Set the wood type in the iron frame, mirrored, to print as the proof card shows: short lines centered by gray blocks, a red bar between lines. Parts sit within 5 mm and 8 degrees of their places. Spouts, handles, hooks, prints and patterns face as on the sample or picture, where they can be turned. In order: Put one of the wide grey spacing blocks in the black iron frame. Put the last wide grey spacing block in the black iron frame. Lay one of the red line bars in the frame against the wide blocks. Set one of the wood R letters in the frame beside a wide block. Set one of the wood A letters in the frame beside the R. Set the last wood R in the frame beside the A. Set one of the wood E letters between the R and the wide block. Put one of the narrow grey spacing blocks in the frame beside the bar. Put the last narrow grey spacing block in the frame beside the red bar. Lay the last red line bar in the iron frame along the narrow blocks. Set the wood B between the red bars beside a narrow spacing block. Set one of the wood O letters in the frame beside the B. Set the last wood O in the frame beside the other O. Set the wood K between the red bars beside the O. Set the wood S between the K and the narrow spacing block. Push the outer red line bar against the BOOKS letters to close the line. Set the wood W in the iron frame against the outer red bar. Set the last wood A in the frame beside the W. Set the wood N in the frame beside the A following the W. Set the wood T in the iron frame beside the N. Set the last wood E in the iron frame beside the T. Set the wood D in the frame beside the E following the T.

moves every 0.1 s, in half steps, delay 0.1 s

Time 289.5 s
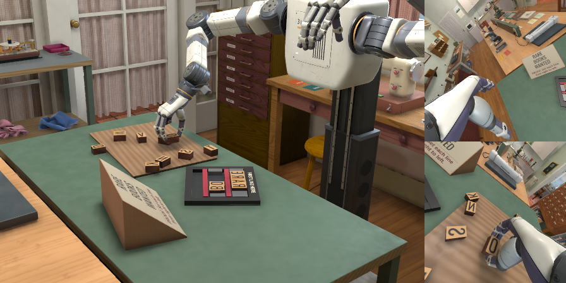C522 R467670690500600500413500450040t515519624i524574625m506574625r490540561l479539555e490595782 L562561556500600500579500561096t515512623i521394624m504394625r487393622l472396602e649561562

hold
R508496485500502500500r499501498l500501499
R517492469500506500500
R530490449500510500500
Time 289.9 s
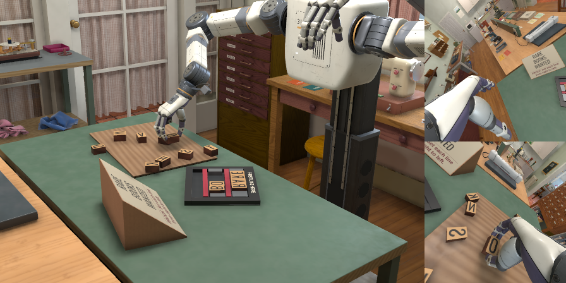C522 R468670689500600500413500451040t515519624i524574625m506574625r490541560l479541554e490595781 L562561556500600500579500561096t515512623i521394624m504394625r487393622l472396602e649561562

R537492434500514500500
R546494418500516500500
R553496405500520500500e470564387
R555498402501520499500
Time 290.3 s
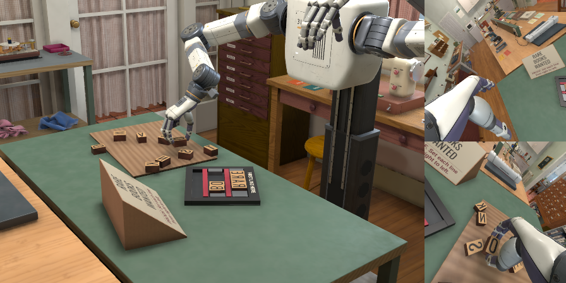C522 R477668673500600500408500461040t515519624i524574625m506574625r490541559l478541553e484607764 L562561556500600500579500561096t515512623i521394624m504394625r487393622l472396602e649561562

R558498399501520499500
R557500400500520500500
R557500400501520501500t499506500e506552364
R558500399501520501500e516544362
